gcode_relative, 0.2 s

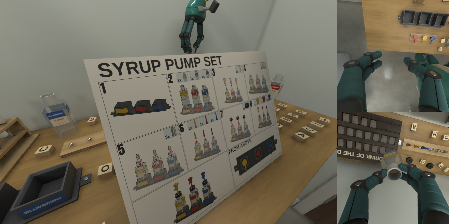R 598 -375 264, 0 5 -100, -21 98 5, 22, tips 0 -19 145, 12 20 146, -12 21 146. L 277 423 362, 0 0 -100, 0 -100 0, 47, tips 0 33 146, 12 -32 147, -12 -32 147. Base. Head -29 32. Camera 187 -43 283, 75 -41 -52, -48 -88 0

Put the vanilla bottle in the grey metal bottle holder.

T1 G91 G1 X0.0 Y0.0 Z0.0 A0.0 B0.0 C0.0 S7.7
T2 G91 G1 X0.0 Y0.0 Z0.0 A0.0 B0.0 C0.0 S47.8
M100 (base) 3.7 33.2 -0.1
